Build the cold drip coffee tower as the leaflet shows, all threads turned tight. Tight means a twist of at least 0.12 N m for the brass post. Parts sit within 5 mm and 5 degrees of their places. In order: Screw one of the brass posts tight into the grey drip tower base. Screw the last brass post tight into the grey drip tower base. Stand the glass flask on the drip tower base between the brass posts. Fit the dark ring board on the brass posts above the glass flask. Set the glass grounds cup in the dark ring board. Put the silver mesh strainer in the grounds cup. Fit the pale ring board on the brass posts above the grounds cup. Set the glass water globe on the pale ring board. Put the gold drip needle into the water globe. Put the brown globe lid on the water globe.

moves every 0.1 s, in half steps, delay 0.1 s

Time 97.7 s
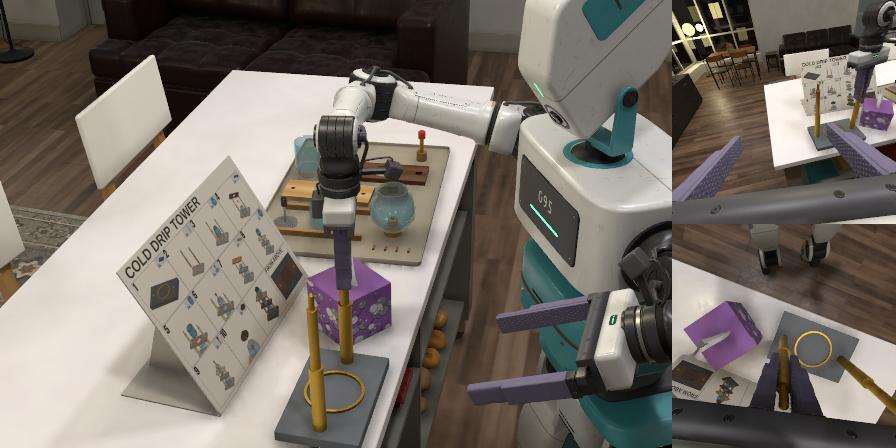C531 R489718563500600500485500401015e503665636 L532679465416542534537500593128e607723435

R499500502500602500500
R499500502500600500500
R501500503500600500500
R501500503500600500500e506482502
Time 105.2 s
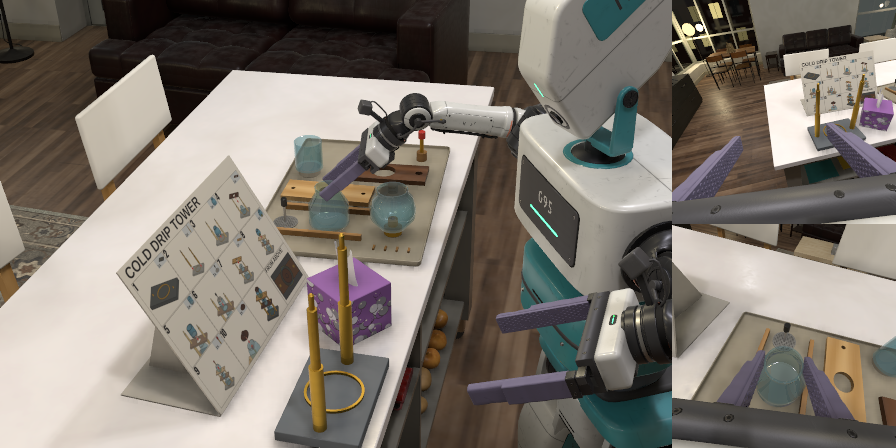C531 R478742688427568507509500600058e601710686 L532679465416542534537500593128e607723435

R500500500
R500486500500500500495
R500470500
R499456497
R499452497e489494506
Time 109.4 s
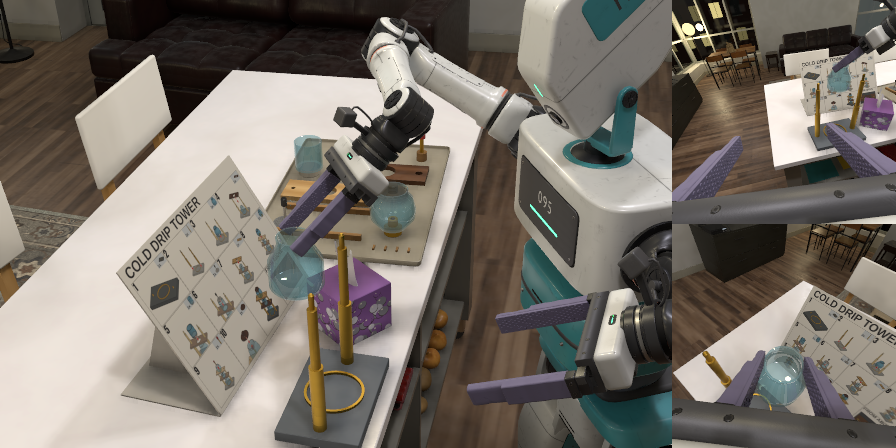C531 R470692551430568478470500595057e512645641 L532679465416542534537500593128e607723435

R567572454
R569574464501502498500
R572574473501504498500
R570578481
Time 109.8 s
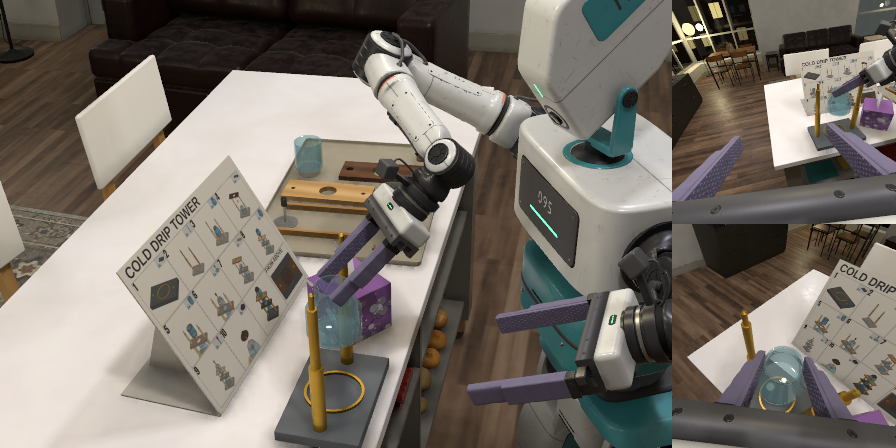C531 R485708540430568479472500596057e508646624 L532679465416542534537500593128e607723435

R561578488500504500500e491524427
R519570501e489528463
R471556512e486532507
R440540521e488524540
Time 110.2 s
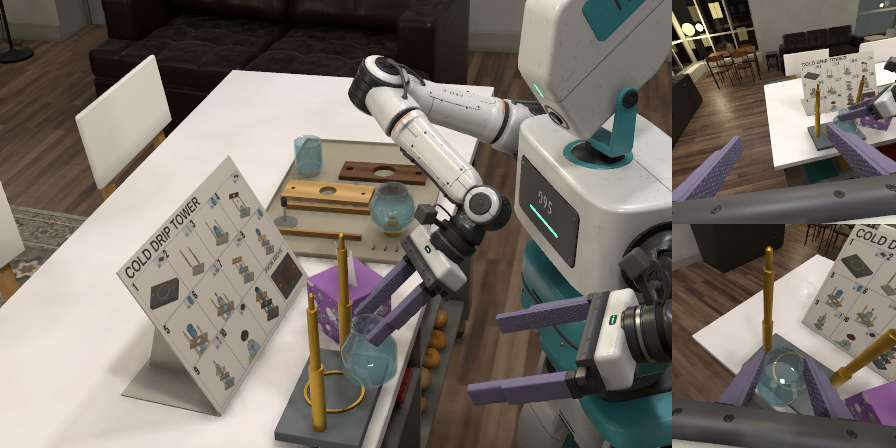C531 R496725538429568481474500597057e506652609 L532679465416542534537500593128e607723435

R431528521e491520548
R448526515e493520534
R473528508e495518513
R490520502e497510501
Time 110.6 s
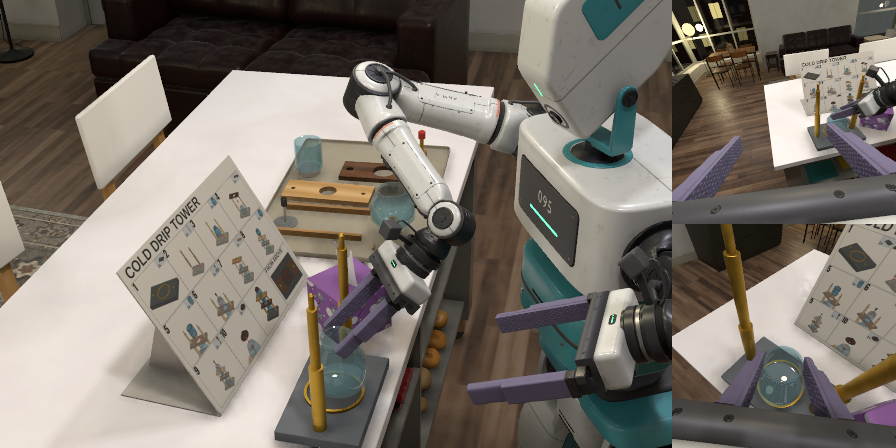C531 R483733542429568481475500597057e503657618 L532679465416542534537500593128e607723435

R497506501
hold
hold
hold
R498504499
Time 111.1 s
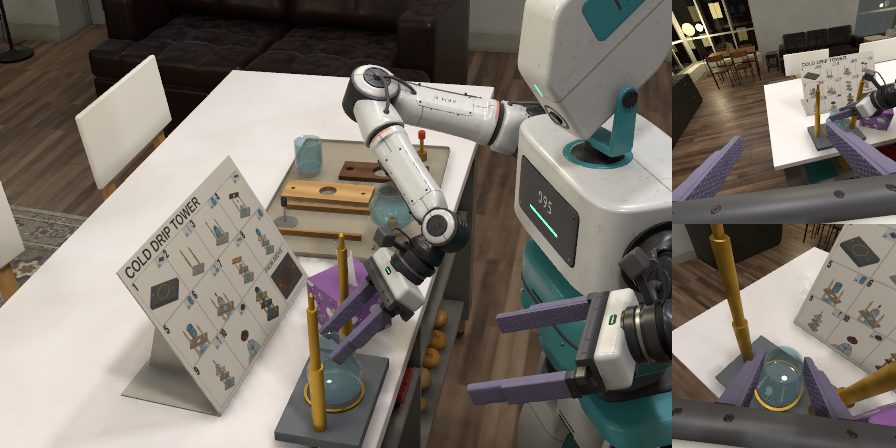C531 R482735542429568481474500597057e503658618 L532679465416542534537500593128e607723435

R498510499
R498512499
R500512500
hold
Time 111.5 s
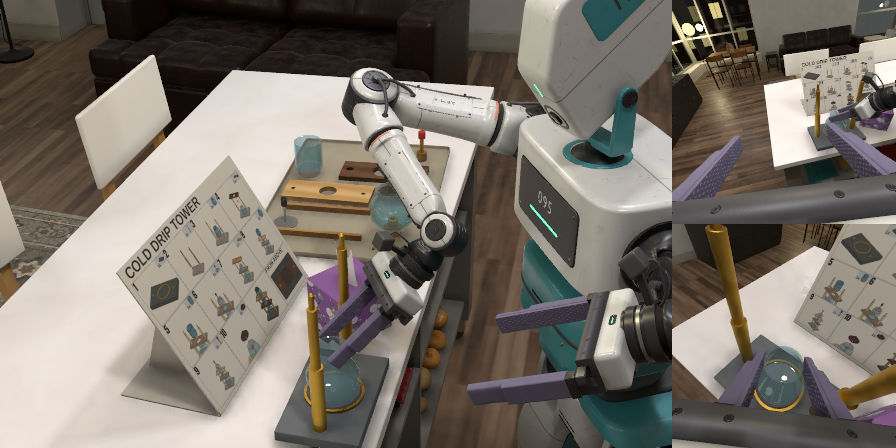C531 R481737542429568481474500597057e503660618 L532679465416542534537500593128e607723435

hold
R500502500498500499515
hold
R500502500500500500500
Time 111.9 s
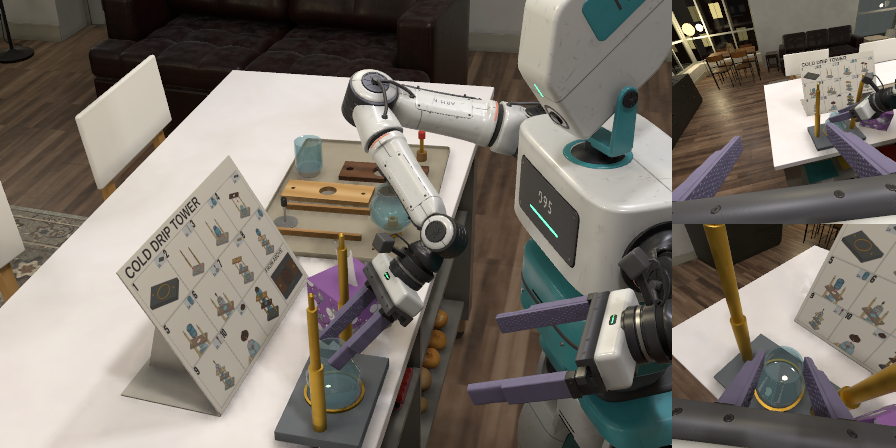C531 R481738542429568481475501597057e502660618 L532679465416542534537500593128e607723435

hold
R504496500
R520486504
R539474510
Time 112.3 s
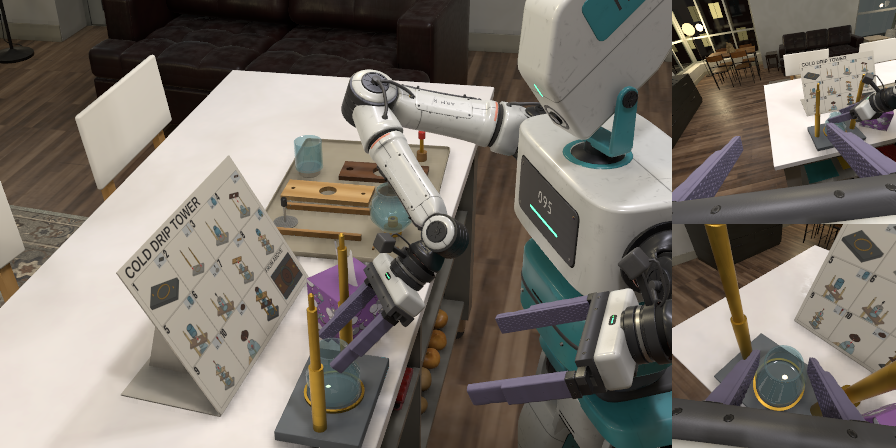C531 R482737542429568481475500597072e502660618 L532679465416542534537500593128e607723435

R561464510e508472486
R575458512503500499500e512464477
R569452533511502489500
R554448557521506481500
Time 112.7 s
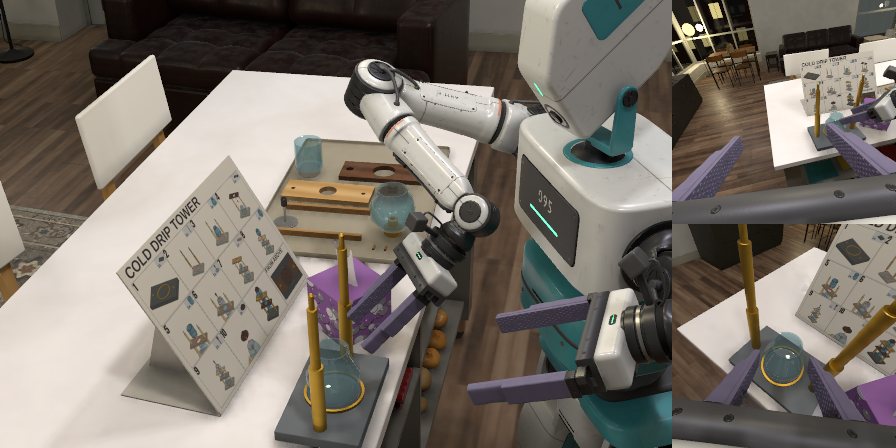C531 R496729545430569482474499597072e504655615 L532679465416542534537500593128e607723435

R541446573525506476500
R533446578528504475528
R521446585529504473500
R511448589526502474500
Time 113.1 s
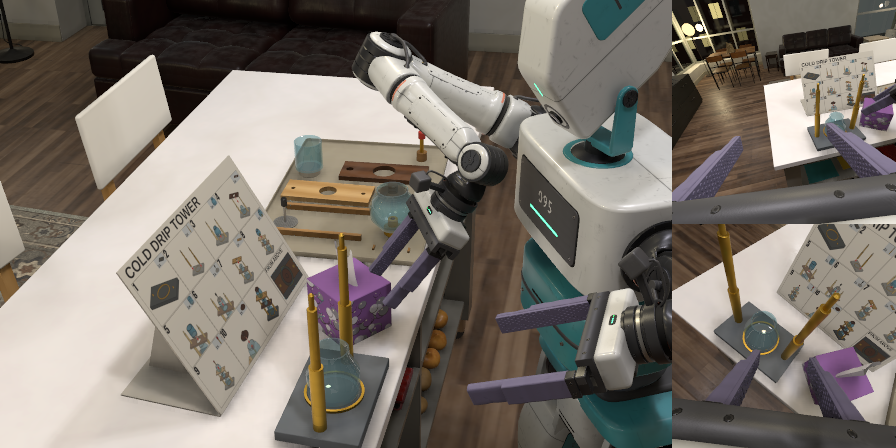C531 R505717561443582498476485596072e508646625 L532679465416542534537500593128e607724435

R482462590520496478500
R454478589514490482500
R440490588511488485500
R436496586508490486500e535538594
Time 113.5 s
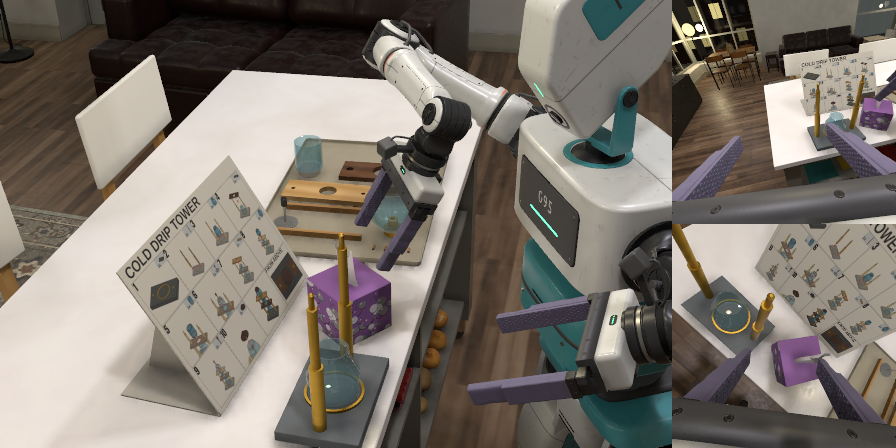C531 R499710581456590507468477592100e513648646 L532679465416542534537500593128e607724435

R438500587507492488500
R440502588504494491500
R444504589504498491500
R447506593504500491500
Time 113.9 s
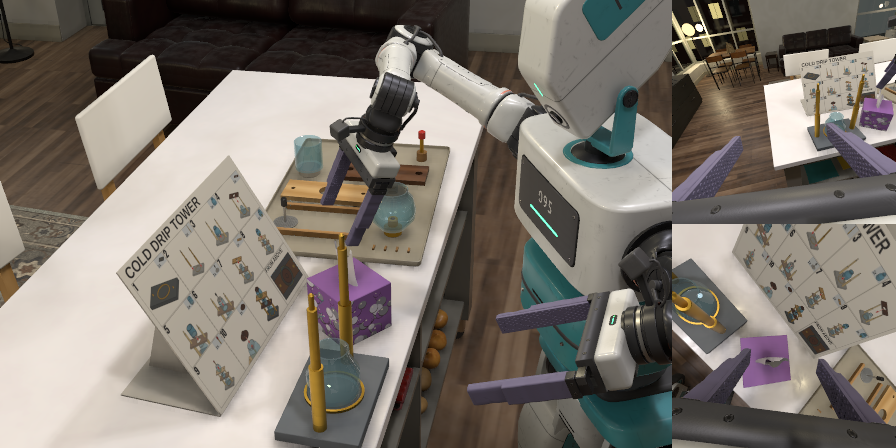C531 R485710600465593508461477589100e521657666 L532679465416542534537500593128e607724435

R452508595503500493500
R458510597500502494500
R463512600500504494500
R467512601500504494500e542520535
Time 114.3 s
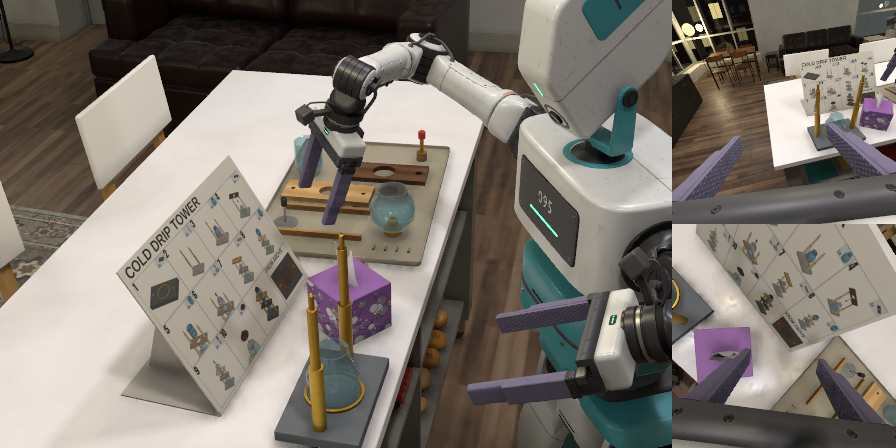C531 R475712621471595509460479589100e530665677 L532679465416542534537500593128e607724435

R473514601499506493500
R480514602499508493500
R485516604500508494500
R490516604500508496500
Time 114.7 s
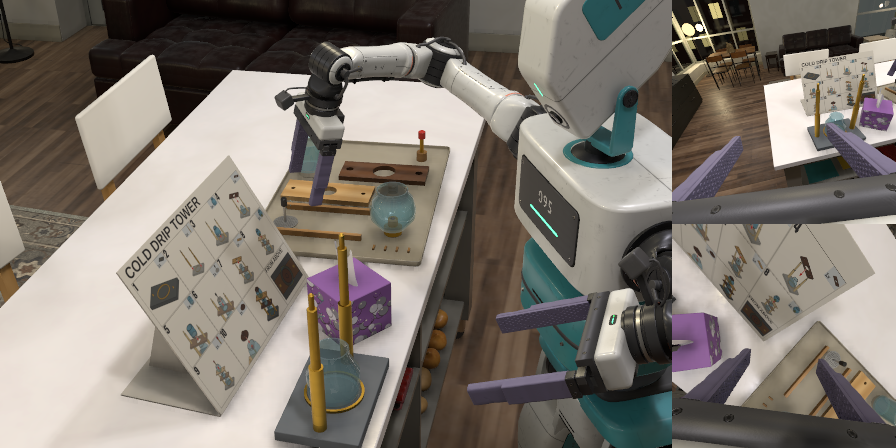C531 R470715644478597509463483591100e539670684 L532679465416542534537500593128e607724435

R498518605497510497500
R504520606497512497500
R509520603497512497500
R514520603497512497500
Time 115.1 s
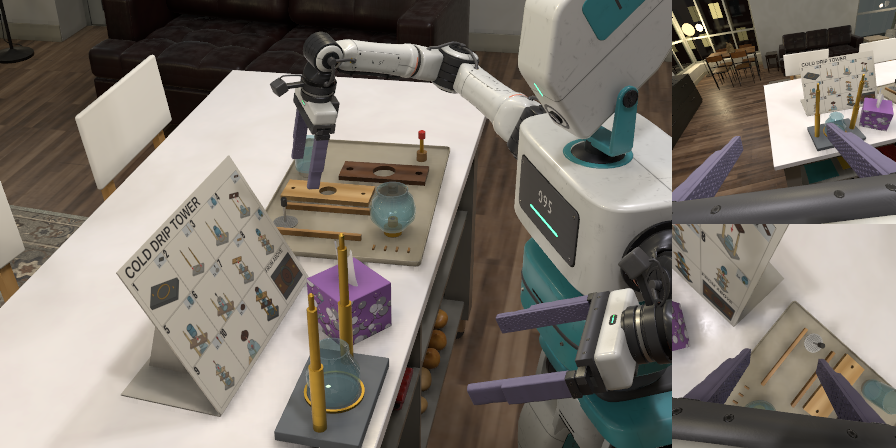C531 R470720668482598508470486594100e547676689 L532679465416542534537500593128e607723435

R520520603497514497500
R525522601496514498500
R531524597496516498500
R536524597496516498500
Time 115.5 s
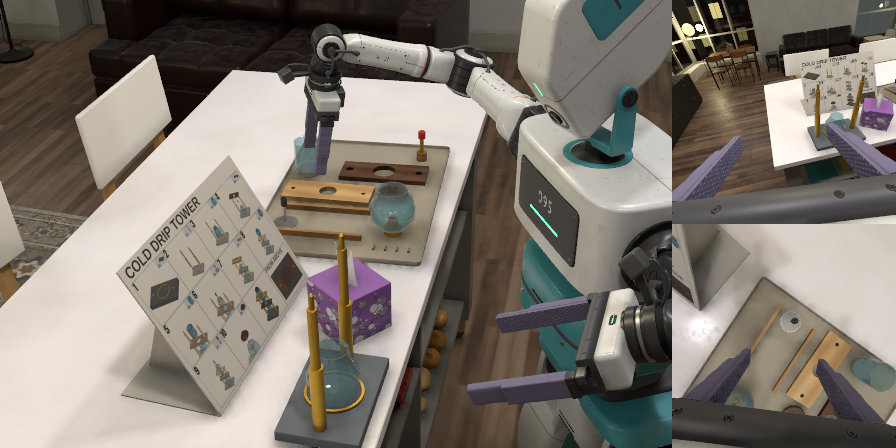C531 R474725690484599506480491597100e555680692 L532679465416542534537500593128e607723435

R543524596496516498500
R549526592497516501500e539524505
R553526587497518501500e539528505
R556526586496520500500
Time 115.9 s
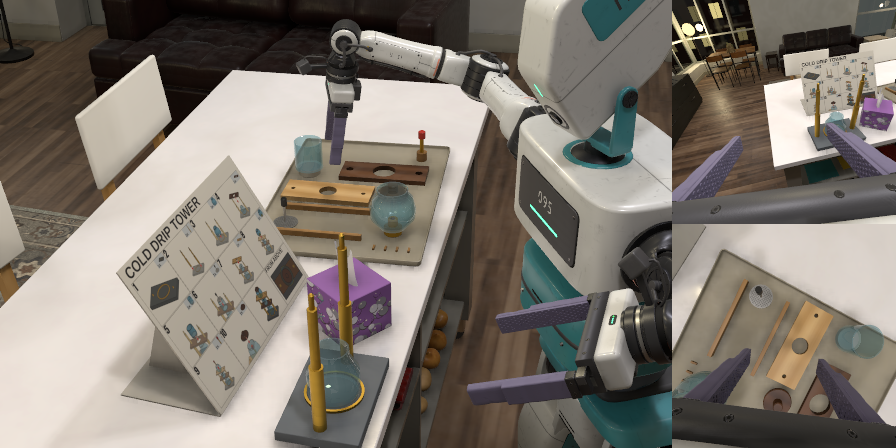C531 R484730711485599505492494600100e564684694 L532679465416542534537500593128e607724435

R562528582496520500500
R567530579497520503500
R571530575498520504500e546526499
R573530569498520504500e544524499
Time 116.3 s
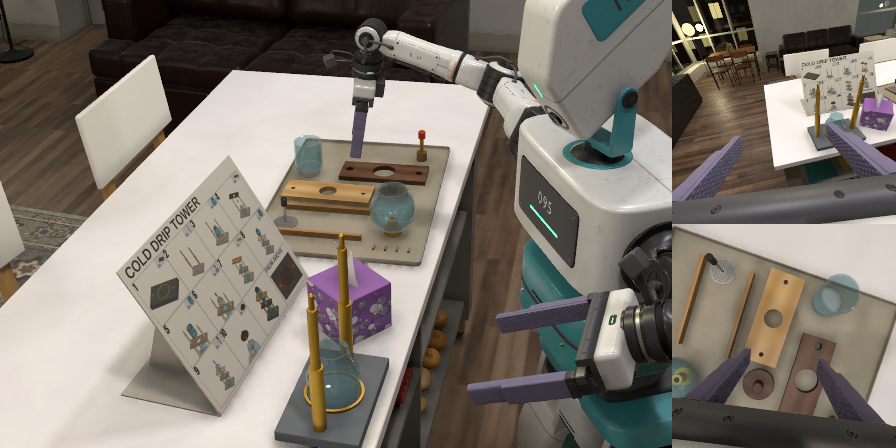C531 R498736729485599503508498600100e573688695 L532679465416542534537500593128e607723435

R568532561498518504500e538522498
R557536551499516502500
R534540533500510500500
R514538514500504500500
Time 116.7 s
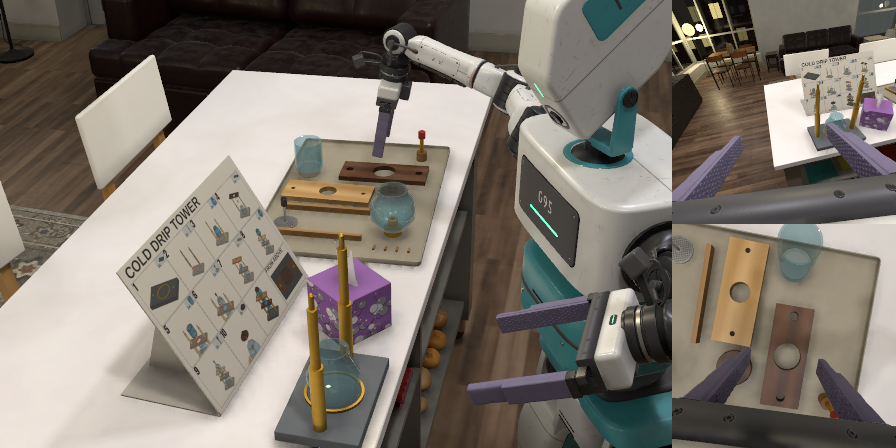C531 R512744742483598504520500598100e581693694 L532679465416542534537500593128e607723435

R503524503500502500500
hold
hold
hold
hold
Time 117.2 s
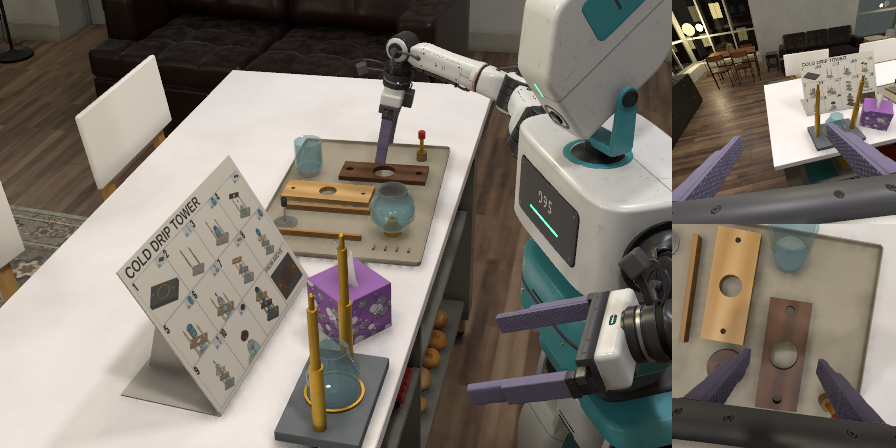C531 R513748743483598504522500598100e582694694 L532679465416542534537500593128e607723435

R497520501
R497542501
R499552502e503512497
R499550502e502516496
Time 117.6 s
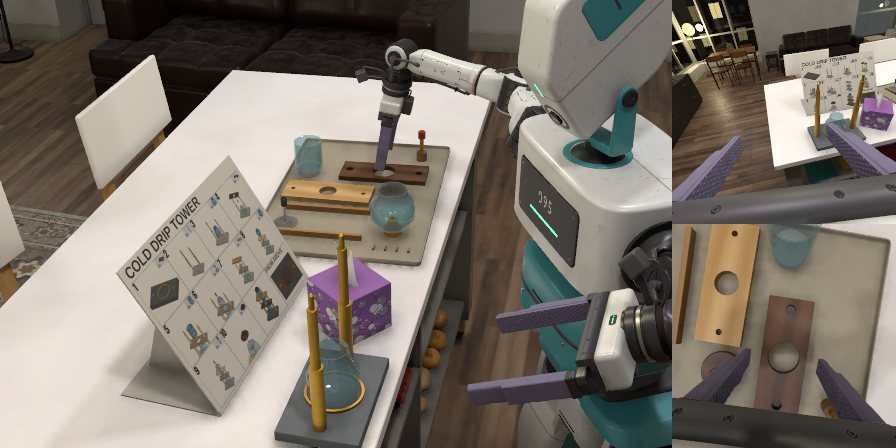C531 R513754743483599504521500598100e582694694 L532679465416542534537500593128e607723435

R499544502
R500534500
R500518500
hold
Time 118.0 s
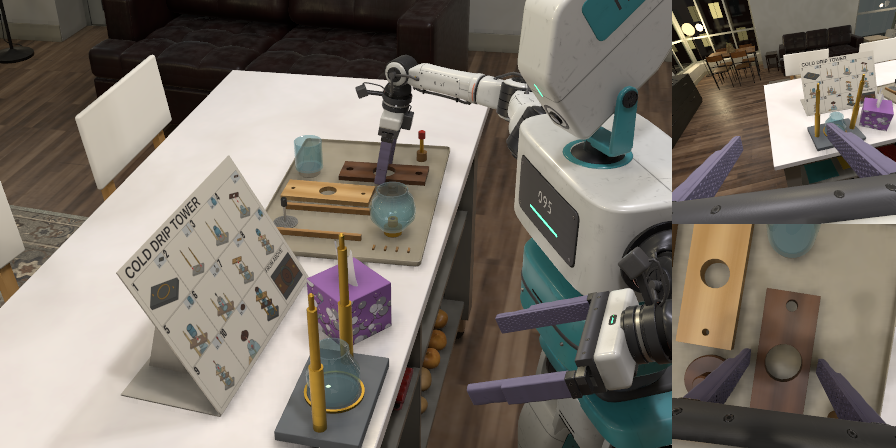C531 R512763743483598504521500598100e582697694 L532679465416542534537500593128e607723435

R500500500
R500500500500500500460
R500500500500500500460
R500500500500500500460
R500500500500500500460
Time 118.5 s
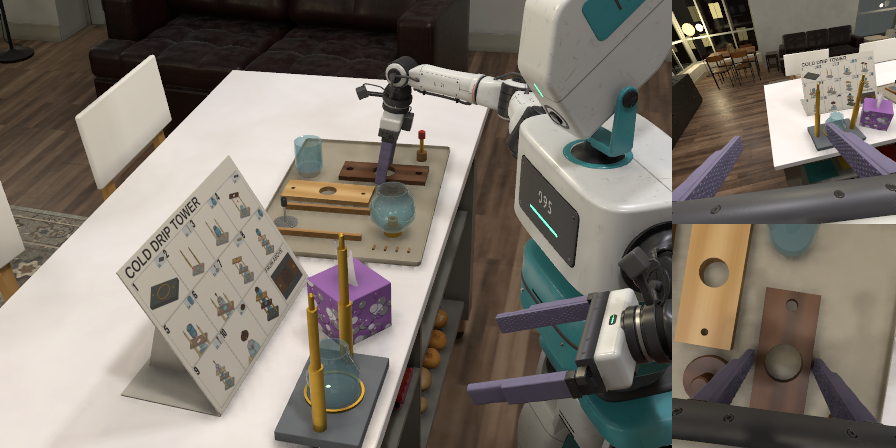C531 R512763743483598504522500598080e582697693 L532679465416542534537500593128e607723435

R500500500500500500490
R500500500500500500490
R500498500500500500490
R500484500
R500468500
R500458500
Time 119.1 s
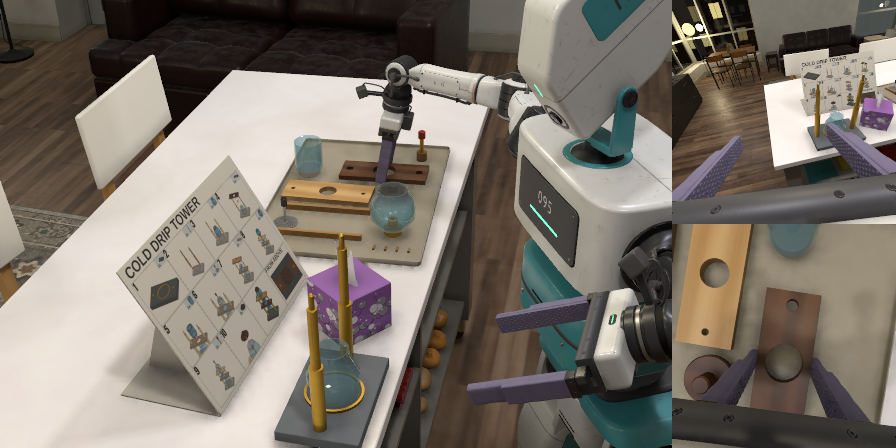C531 R512762743483598504522500598079e583696694 L532679465416542534537500593128e607723435

R500454500
R500458500e496498500
R498468499
R498484499
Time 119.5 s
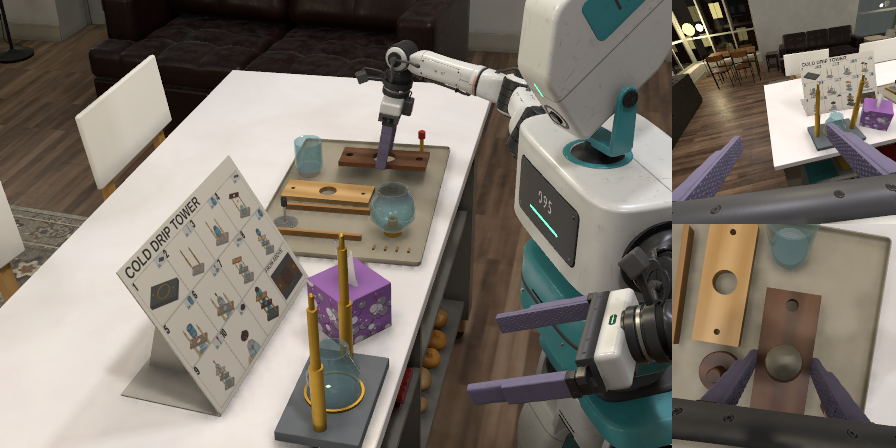C531 R513753743483598504522500598079e582695694 L532679465416542534537500593128e607723435

hold
hold
R488486487500502500500
R474470470500504500500
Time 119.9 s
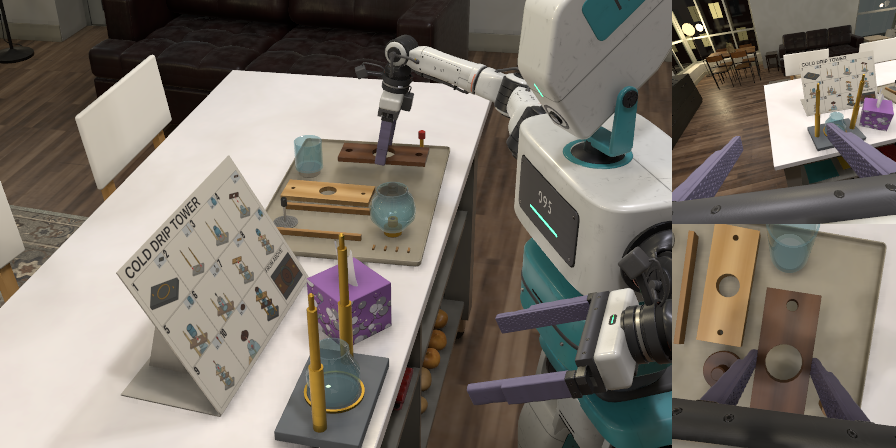C531 R512751743483598504522500598079e582695694 L532679465416542534537500593128e607723435

R458456455500506500500
R449448444500508500500
R443442438500508500500
R441440434498508499500
